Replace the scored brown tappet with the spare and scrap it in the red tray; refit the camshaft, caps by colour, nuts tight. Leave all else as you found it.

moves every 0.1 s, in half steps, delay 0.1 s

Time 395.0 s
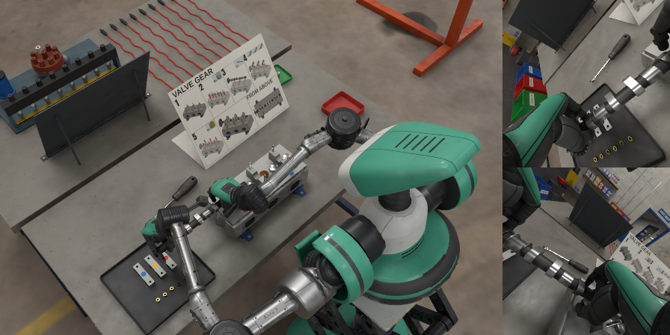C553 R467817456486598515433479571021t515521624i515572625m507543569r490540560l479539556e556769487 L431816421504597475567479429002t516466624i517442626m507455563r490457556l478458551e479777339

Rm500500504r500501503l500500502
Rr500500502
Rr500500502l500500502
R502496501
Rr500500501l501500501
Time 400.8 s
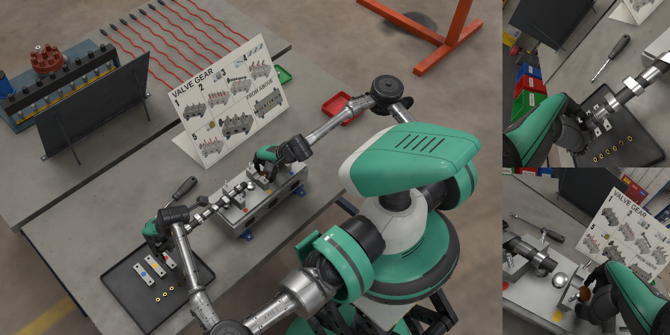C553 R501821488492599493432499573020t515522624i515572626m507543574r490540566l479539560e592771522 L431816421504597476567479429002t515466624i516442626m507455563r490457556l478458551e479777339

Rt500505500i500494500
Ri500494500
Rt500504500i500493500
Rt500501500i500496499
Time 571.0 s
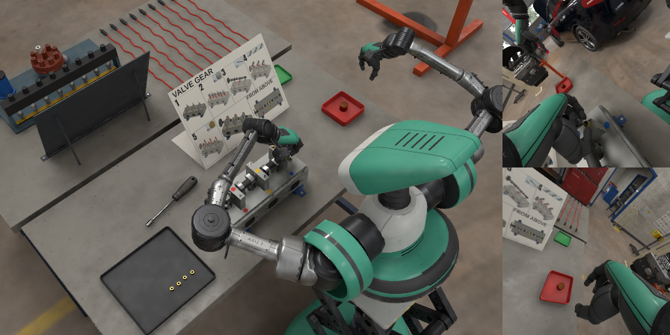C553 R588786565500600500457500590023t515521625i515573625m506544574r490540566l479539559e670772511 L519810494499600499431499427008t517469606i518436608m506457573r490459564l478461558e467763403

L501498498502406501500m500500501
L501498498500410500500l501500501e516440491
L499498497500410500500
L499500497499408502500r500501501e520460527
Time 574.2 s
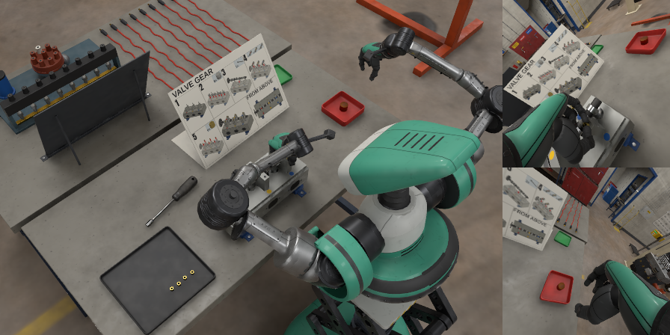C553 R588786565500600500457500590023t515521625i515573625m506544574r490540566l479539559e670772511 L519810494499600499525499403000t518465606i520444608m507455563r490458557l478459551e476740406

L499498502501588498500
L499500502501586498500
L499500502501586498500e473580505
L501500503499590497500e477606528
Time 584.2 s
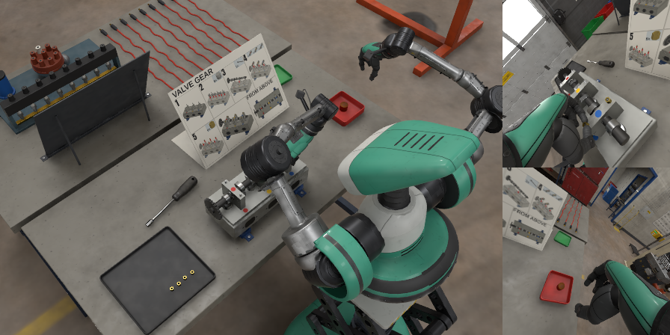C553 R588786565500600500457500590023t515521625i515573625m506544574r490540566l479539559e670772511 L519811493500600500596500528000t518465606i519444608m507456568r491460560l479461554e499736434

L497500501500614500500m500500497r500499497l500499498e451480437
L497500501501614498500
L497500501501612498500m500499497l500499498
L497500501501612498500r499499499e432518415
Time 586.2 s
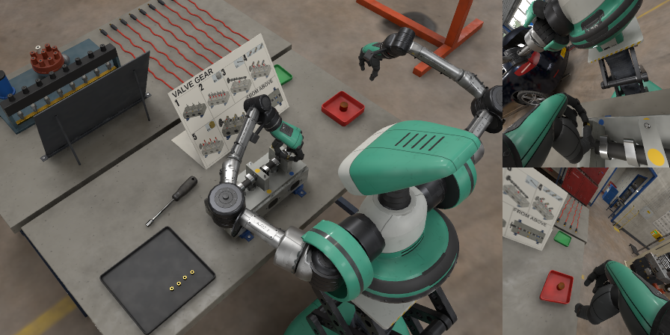C553 R588786565500600500457500590023t515521625i515573625m506544574r490540566l479539559e670772511 L520811494500600501413500549000t518465606i519444609m507455563r490457556l478458551e479772430

L500500500497558501500t500502500i500499500
L500500500497506501500t500503500i500498499
L498500499497448501500t500503501i500498500
L497500501499406502500t500505501i500493499m500501503r500501502l500501501e449502436
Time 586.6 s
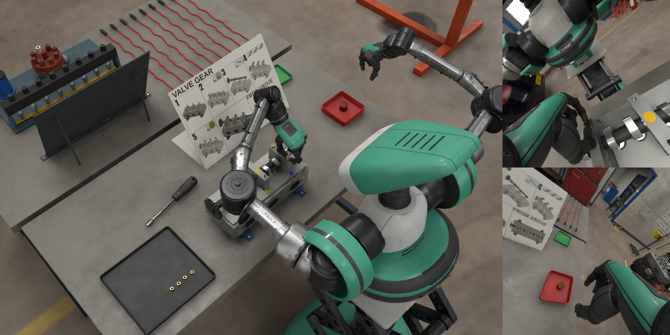C553 R588787566500600500457500590023t515521625i515573625m506544574r490540566l479539559e670772511 L520811494500600500418500557004t518468606i520441609m507455563r490457556l478458551e481772432

L496498500500390500500t500502500i499495499m500501507r500504503l500500503
L496498499500386500500t499500499i498497499m500502507r500501505l500501504e445494407
L498498499501386498500m500500506r500501504
L498498499501386498500m499500505r500499505l501502505e464474408
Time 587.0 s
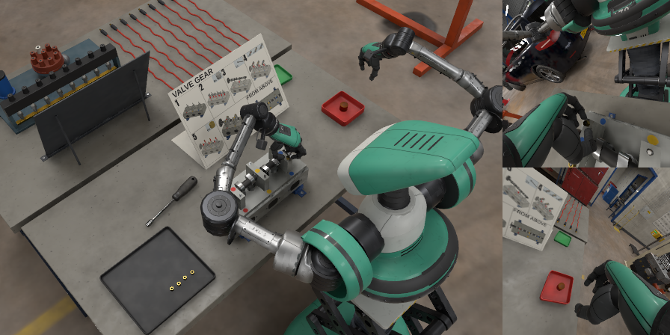C553 R588786565500600500457500590023t515521625i515573625m506544574r490540566l479539559e670772511 L519811495499600500402499478007t518469606i518436608m507457570r490459561l478459555e470770414

L499500497501388498500l501502503
L499498497501392498500m500500502r500500503l501501503e489446432
L501498498501400498500r500500502
L501498498502406501500l500500501e509438471
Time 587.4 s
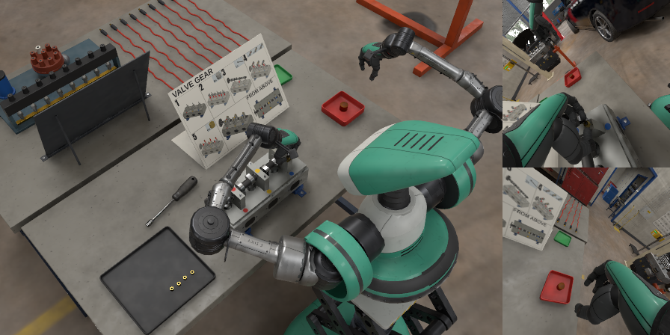C553 R588786565500600500457500590023t515521625i515573625m506544574r490540566l479539559e670772511 L519811494500600499447499415007t518469606i518436608m506457574r490459565l479461559e467760400

L501500498500408500500r500501501
L499498497500408500500e524436509
L499500497499406502500
L499500497499398504500e541440551
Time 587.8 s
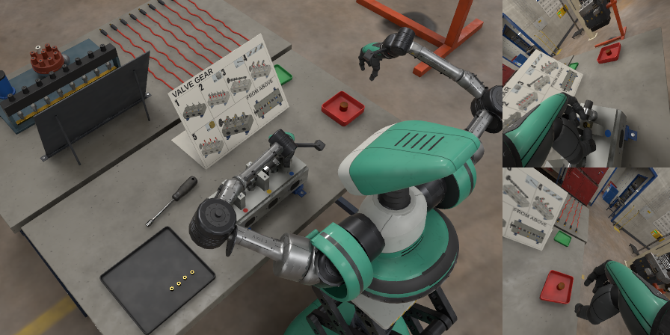C553 R588787565500600500457500590023t515521625i515573625m506544574r490540566l479539559e670772511 L519811494501600499512499401007t518469606i518436608m506457574r490460566l479461559e471748401

L501500498499390502500
L501498498500388504500e560454584
L501500496499386504500
L503500497499386504500e571478591
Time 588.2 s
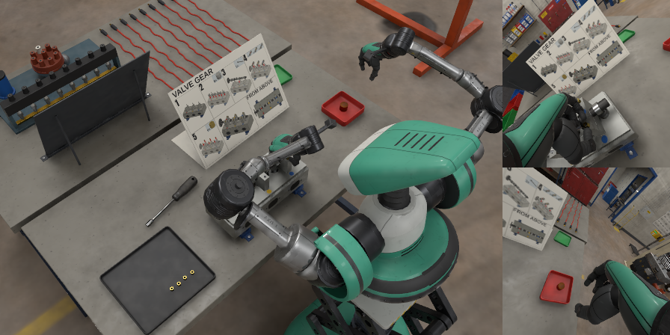C553 R588786565500600500457500590023t515521625i515573625m506544574r490540566l479539559e670772511 L519811493501600500580499441007t518469606i518436608m506457574r490460566l479461559e483739417

L503500497499386504500t500497500i500503500
L503498497497386503500t500495500i500505500e564504575
L505500498497386501500
L504500500497386501500t500502500i500505500e561504555
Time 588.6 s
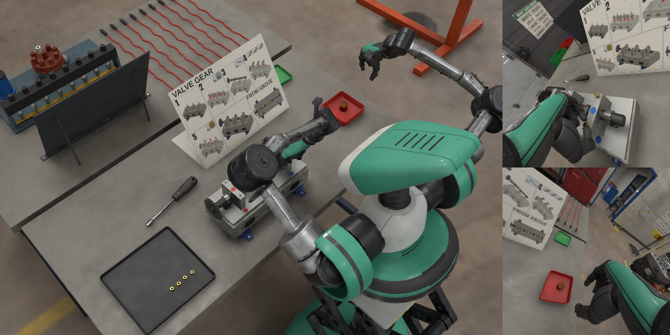C553 R588787565500600500457500590023t515521625i515573625m506544574r490540566l479539559e670772511 L519811493500600501598500520002t517466606i518440608m507457574r490460566l479461559e495739433

L503500499497396501500i500505500e559494541
L503498499499438502500i500505500
L503500499498478499500t500501500i500501500
Lt501497499i501502498
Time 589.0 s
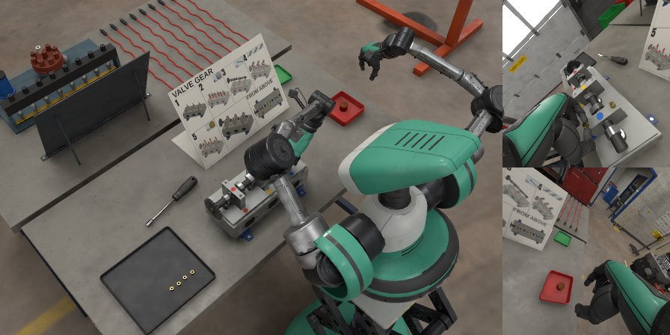C553 R588787565500600500457500590023t515521625i515573625m506544574r490540566l479539559e670772511 L520811493500600500577500564004t517469606i518444609m507457574r490460566l479461559e503739438

Lt501494498i501505497m500500497r500500497l500499498
Lt501493497i502507496l501500497
L503498499500502500500t500495498i501506496m500500497r500500497l501499497
L500498500500530500500t500494498i501508496m500500497r500500497l501499498
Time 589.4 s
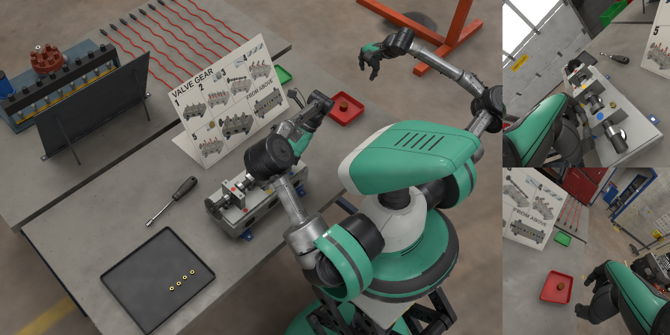C553 R588786565500600500457500590023t515521625i515573625m506544574r490540566l479539559e670772511 L520811493500600499577500564000t518465605i520444608m507457571r490460563l479461557e503739438

L498498499500574500500m500500497r500500497l500500498e483476470
L498498499502602501500t500494498i501508496m500500497r500500497l500500498
L498498499501612498500i502508496m500500497r500500497l500500498e460474442
L497498501499614497500t501493497m500500497l500499498
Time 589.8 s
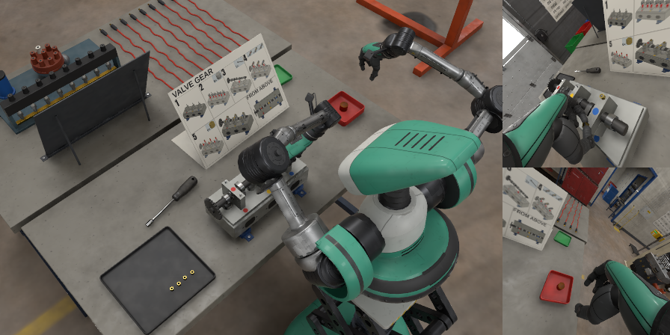C553 R588786565500600500457500590023t515521625i515573625m506544574r490540566l479539559e670772511 L519811493500600500600500503000t518465606i519445608m507457567r490460559l479460554e497734430

L497498501500614500500m500500497r500499498l500499498e440494426
L497498501501612498500
L497498501501612498500i500508495m500499498l500499498e433520417
L499498504501612498500r499499499
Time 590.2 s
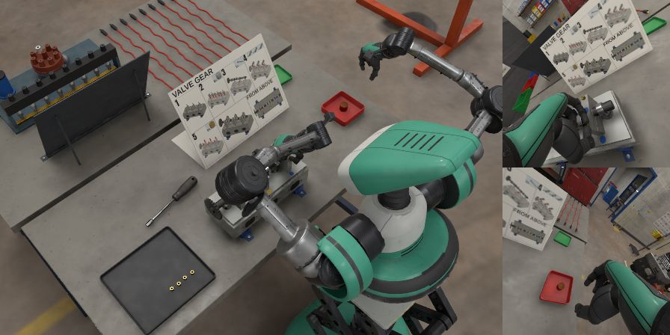C553 R588786565500600500457500590023t515521625i515573625m506544574r490540566l479539559e670772511 L519811494500600499568499427000t518465606i520445608m507456564r491459557l478459552e483735413

L499498502501612498500e438544419
L499498502501606498500
L499498502501596498500t500493497m500499499r500498499
L499498502501588498500e472546472
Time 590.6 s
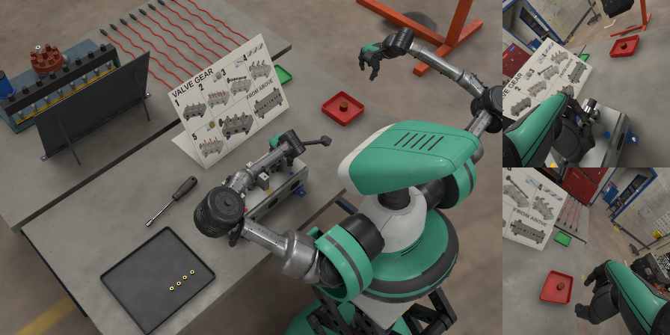C553 R588786565500600500457500590023t515521625i515573625m506544574r490540566l479539559e670772511 L519811494499600499506499400000t519465606i519445609m507456563r490459556l478458551e474742402

L499498502501586498500
L499498502501586498500e471586508
L501498503499590497500e475610527
L499498502499600497500
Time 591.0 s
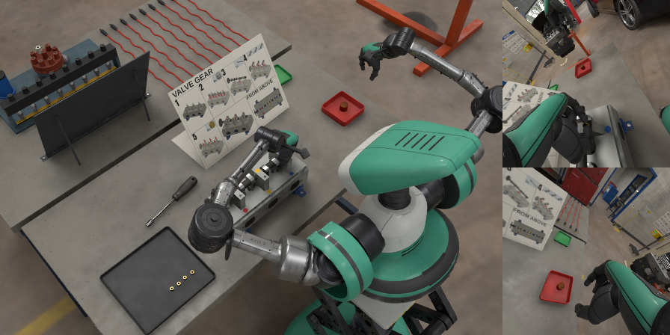C553 R588786565500600500457500590023t515521625i515573625m506544574r490540566l479539559e670772511 L519811494499600500437499422000t519465606i519445609m507455562r490457556l478458551e467762401

L501498503499610497500
L501498503499614497500
L502498501497614497500
L503500499497614497500e547512597
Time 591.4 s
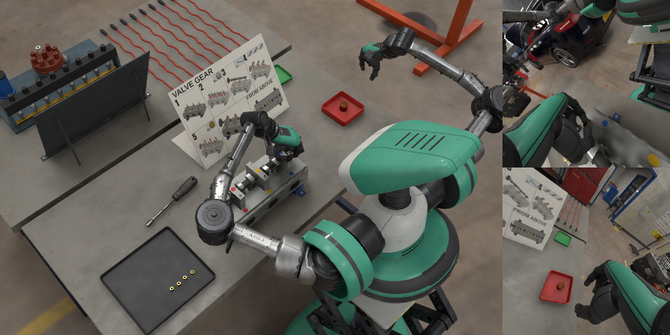C553 R588786565500600500457500590023t515521625i515573625m506544574r490540566l479539559e670772511 L519811494499600501402499482000t519464606i518444609m507455562r490457556l478458551e469770412

L503500499498614499500t499497498i501505497e557492594
L501498498498614499500t500499500i500501500
L501498498498592499500t500501500i500499500e554492567
L501500498496548500500t500502500i500499500
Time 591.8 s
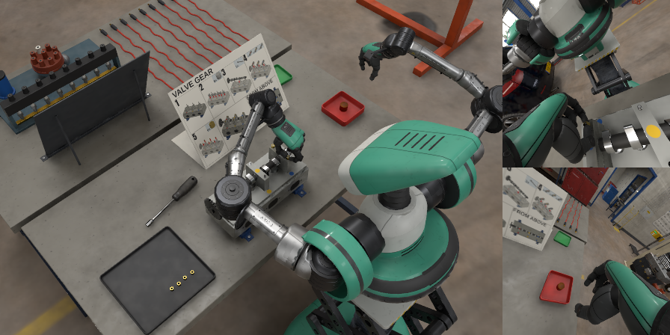C553 R588786565500600500457500590023t515521625i515573625m506544574r490540566l479539559e670772511 L520811494501600501424500565001t519465607i518443609m507455562r490457556l478458551e482771434

L500500500497494501500t500503501i500498500
L498500499497438501500t500503500i500498500
L496500499499400502500t499505500i499493499m500501504r500501502l500501501e446500433
L496500499500388500500t499502500i499493499m500501506r500502506l501502505
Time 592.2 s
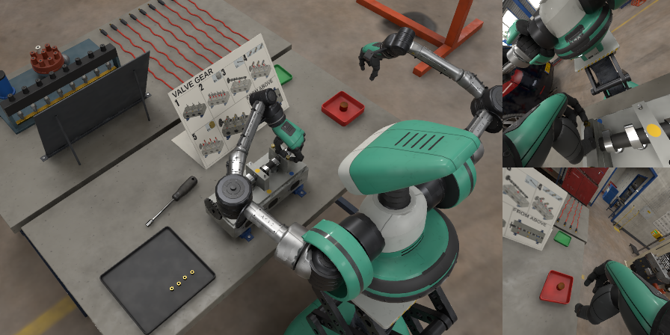C553 R588787566500600500457500590023t515521625i515573625m506544574r490540566l479539559e670772511 L520811494499600500406499535006t519469607i518440608m507455563r490457556l478458551e477771428

L498498499501386498500i499494499m500500506r500501504l500502504e447492408
L498498499501386498500t499499500i500499500m500500506r500503504l500500504
L498498499501386498500i500502500m500500505r500502504l500501504e467474411
L498498499501390498500m500501504l501501504
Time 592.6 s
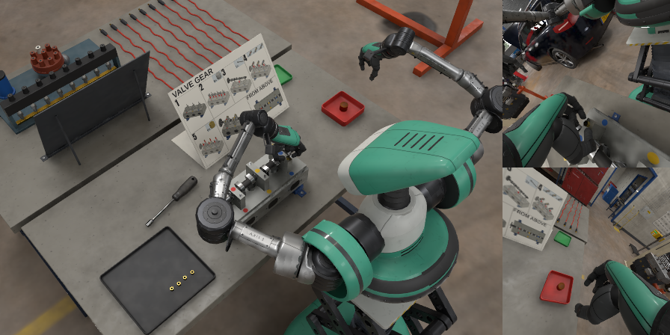C553 R588786565500600500457500590023t515521625i515573625m506544574r490540566l479539559e670772511 L519811495499600499411499454009t518469607i517435608m507456571r490461562l478460556e468768409

L499498497501394498500m500501503e493442438
L501498498501400498500r500499501
L501498498502406501500r500499501l500500501e514430475
L501502496500410500500r500499501
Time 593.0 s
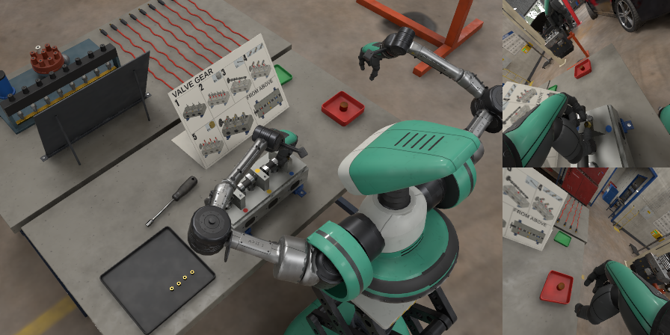C553 R588786565500600500457500590023t515521625i515573625m506544574r490540566l479539559e670772511 L519811494500600499458499409007t518469607i518437608m507457574r490460565l479461559e467759400

L499500497499410502500r500500501e515466516
L499500497499406502500r500500501
L501500498499396502500
L501498498499388502500
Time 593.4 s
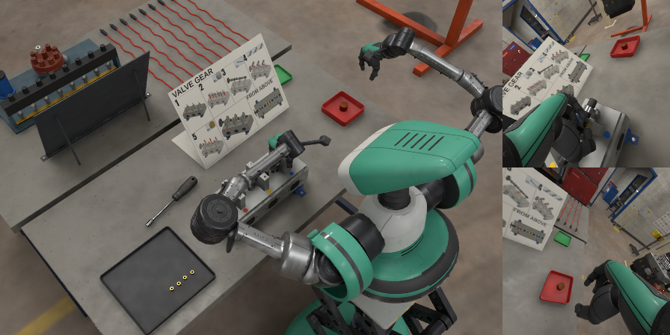C553 R587786565500600500457500590023t515521625i515573625m506544574r490540566l479539559e670772511 L519811494501600499534499406007t517469607i518437608m507457574r490460566l479461560e472748405

L503498499499386504500e554462589
L503500499499386504500
L503500497499386504500e569480590
L503500497497386503500t500496500i501504500
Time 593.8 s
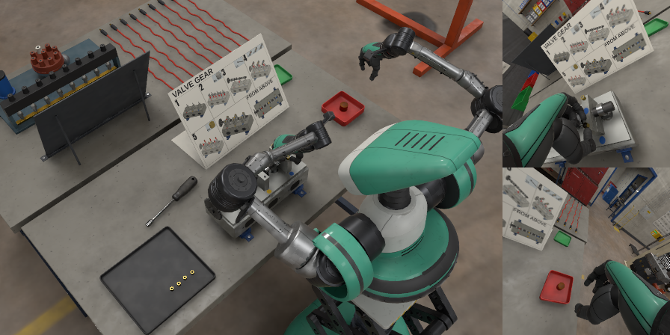C553 R588787565500600500457500590023t515521625i515573625m506544574r490540566l479539559e670772511 L519811493501600501593499463007t517469607i518437608m507457574r490460566l479461560e484742423

L503500497497386503500t500495500i501505500e566502576
L503500497497388501500i501505500e567490559
L503500497497388501500t500502500i500505500e576476548
L503498499497404501500i500505500e559486535
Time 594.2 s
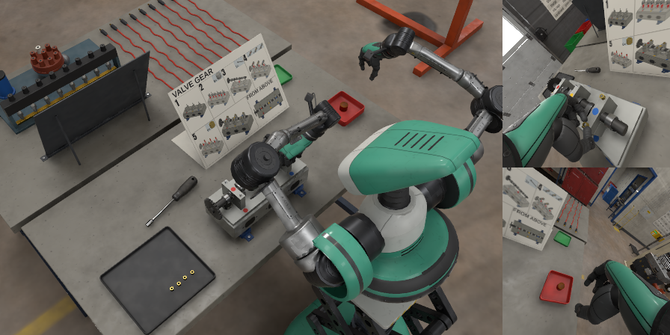C553 R588786565500600500457500590023t515521625i515573625m506544574r490540566l479539559e670772511 L520811493500600501590500544001t517466607i519443608m507457574r490460566l479461560e499740436

L503498499497446501500i500502500
Lt500498498i500502498m500500499r500500499l500500499
Lt501494497i501505496m500500497r500500497l501500498
Lt501492497i501507496l501500497
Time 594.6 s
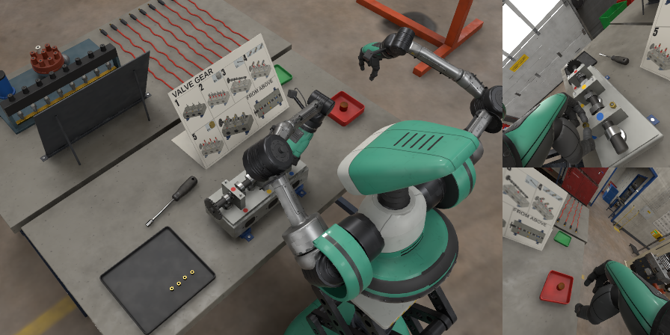C553 R587786565500600500457500590023t515521625i515573625m506544574r490540566l479539559e669772511 L520811493500600500577500564001t517466606i519444607m507457573r490460565l479461559e502740438

L502498501500500500500m500500497r500500497
L502498501500502500500t500493497i501508496m500500497r500500497l501500497
L500498500501538498500m500500497r500500497
L498498499501582498500m500500497r500500497l500499498e480476469
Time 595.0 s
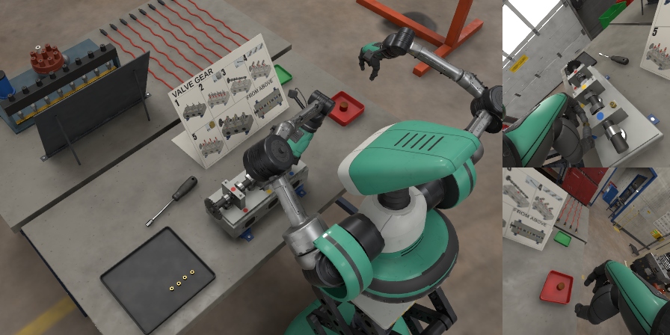C553 R588786566500600500457500590023t515521625i515573625m506544574r490540566l479539559e669772511 L520811493500600500584500555000t518465606i518444608m507457569r490460561l479461555e501739437

L498498499500606500500m500500497r500500497l500500498
L497498501500612500500e457476443
L497500501501612498500i502508495m500500497r500499498l500499498
L497498501501612498500e439496424
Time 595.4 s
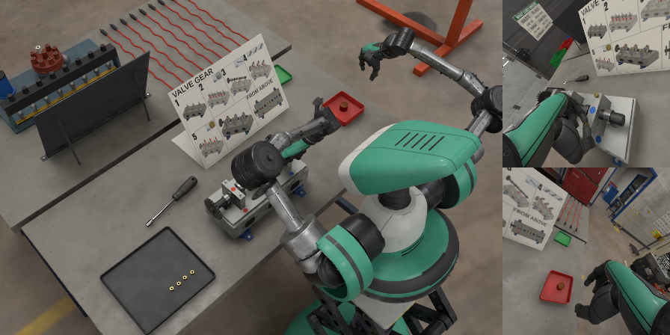C553 R588786565500600500457500590023t515521625i515573625m506544574r490540566l479539559e670772511 L519811493500600500597500477000t518465606i519444608m507457566r491460558l479461553e492734426

L497498501500612500500
L499498502500612500500m500499498r499499499l500499499e433522415
L499498502501612498500
L499498502501612498500e440546420
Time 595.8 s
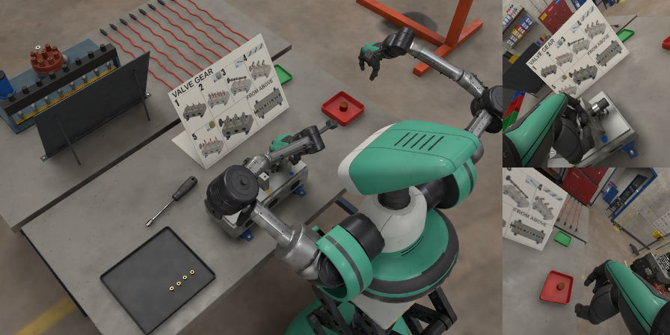C553 R588786565500600500457500590023t515521625i515573625m506544574r490540566l479539559e670772511 L519811494500600499548500412000t518465606i519444608m507456563r490459557l478459552e478739408

L499498502501604498500m500499500r500499499l500499499
L499498502501594498500
L499498502501588496500
L499498502501586496500
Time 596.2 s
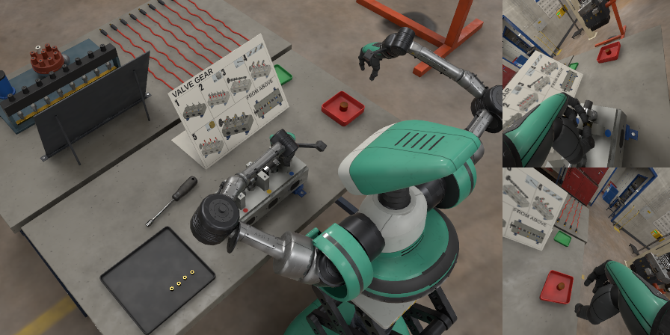C553 R588787565500600500457500590023t515521625i515573625m506544574r490540566l479539559e670772511 L519811494499600500478499402001t518465606i519444608m507455563r490458556l478458551e470750399

Re500502500 L499498502499584497500e476582512
L501498503499592497500e481608533
L499500502499604497500
L499500502499610497500
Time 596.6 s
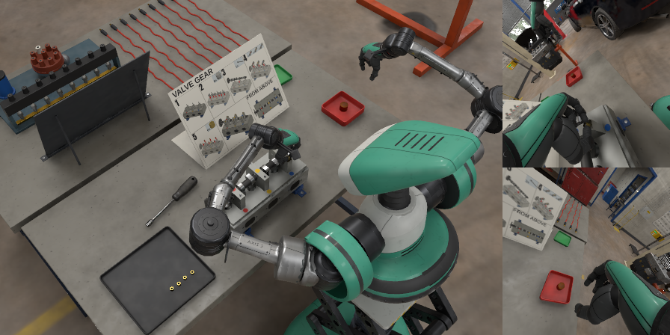C553 R588786565500600500457500590023t515521625i515573625m506544574r490540566l479539559e670772511 L519811494499600500427499431001t518465606i519444608m507455563r490458556l478458551e466764402

L502498501497612497500
L502498501497614497500e540520594
L503500499497614497500r500499500
L501500498496614499500t500497499i500504498e559490593
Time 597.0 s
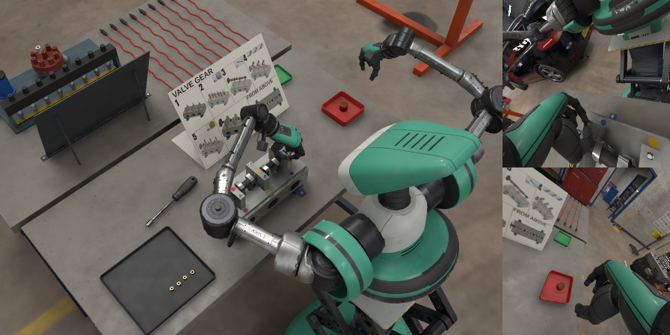C553 R588786565500600500457500590023t515521625i515573625m506544574r490540566l479539559e670772511 L520811494500600501402499518000t518465606i519444608m507455563r490458556l478458551e474773423

L501500498497614501500t500501500i500501500r500501500
L501498498497584501500i500499500r500501500
L501498498496538499500t500503500i500499499
L500500500496482499500t500503500i500498499e494496493
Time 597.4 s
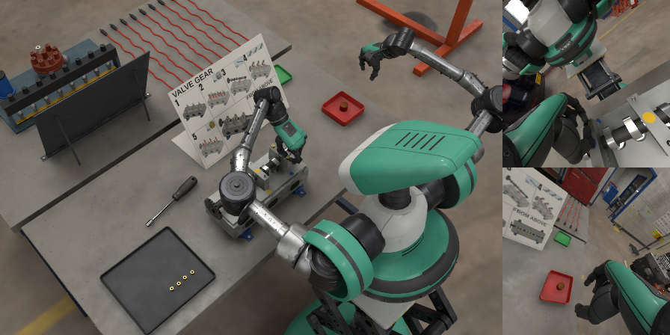C553 R588787566500600500457500590023t515521625i515573625m506544574r490540566l479539559e670772511 L520811494500600501427499569002t518466606i519442609m507455563r490458556l478458551e483771434

L497500501497428501500t500504500i500497499
L496498500499398502500t500502500i500497500
L498498499500388500500e442498410
L499498497499388497500i500498500m500501503r500501502l500501502
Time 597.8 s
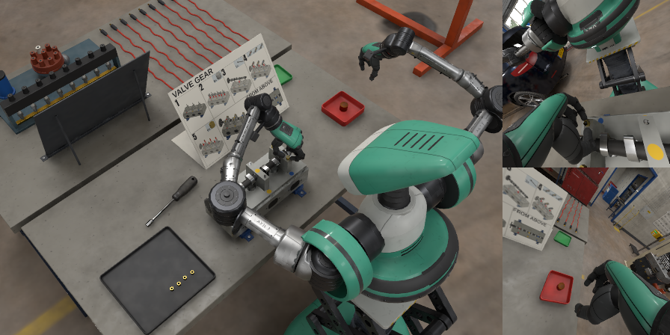C553 R587786565500600500457500590023t515521625i515573625m506544574r490540566l479539559e670772511 L519811495498600500401498512007t518469606i519439608m507455563r490458556l478458551e474771422

L498498499501388498500i499498500m500501506r500501506l500501503e458482407
L498500499501388498500t500500501l501503504
L499498497501390498500m499500506l501502505e480460422
L501498498501396498500m499500505r500500502l500500503e493444440
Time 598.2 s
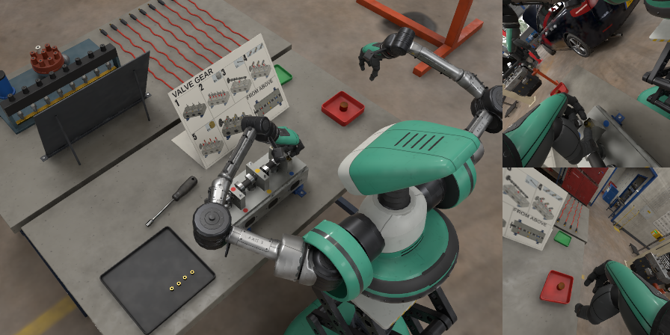C553 R588786565500600500457500590023t515521625i515573625m506544574r490540566l479539559e670772511 L519811495499600499423499436008t518469606i518437608m507456570r490459562l479461555e467766404

L501498498501404498500m500500504r500500502l500500503
L501498498501408498500m500500502r500500502e511438476
L501498498500410500500m500500501r500500502
L500498496499410502500m500500501r500500502l500500502e523442513
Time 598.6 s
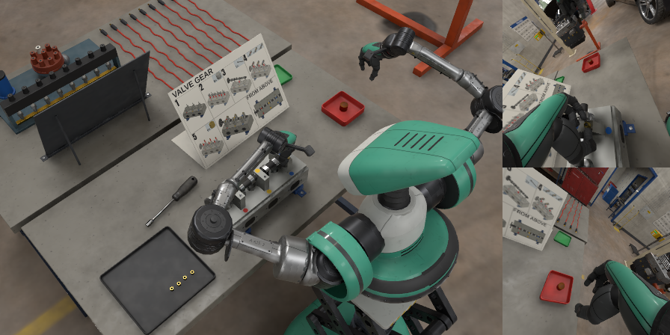C553 R588786565500600500457500590023t515521625i515573625m506544574r490540566l479539559e670772511 L519810494500600499481499402008t518469607i518437608m506456573r490460564l478461558e469753399

L500502496499406502500e532442533
L499500497499396502500
L501500498499390502500e553448575
L503500499499388504500l501500500
